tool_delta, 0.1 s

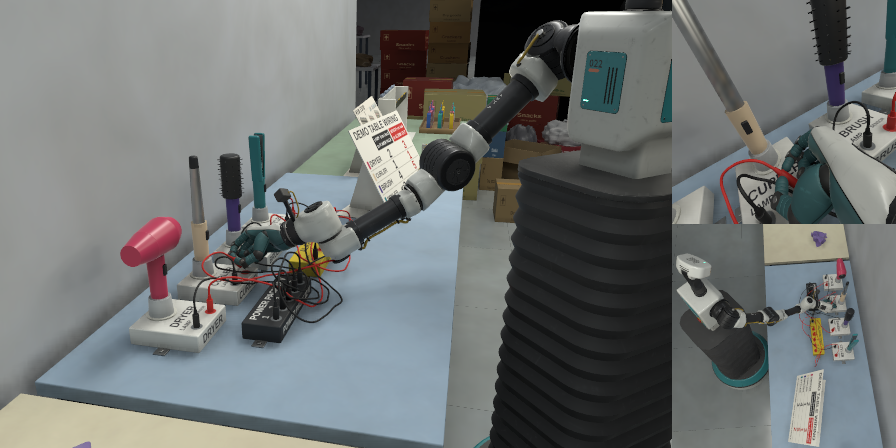R -230 515 1159, -69 59 -42, -53 -2 85, 1, tips 18 34 107, 19 56 107, 7 45 62, -11 43 56, -22 42 51. Base. Camera 1379, 0 34 94, 100 0 0

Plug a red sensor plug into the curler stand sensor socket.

R499500502500500500499t500505498i501495497m500500500r500500500l501499501 B500500500
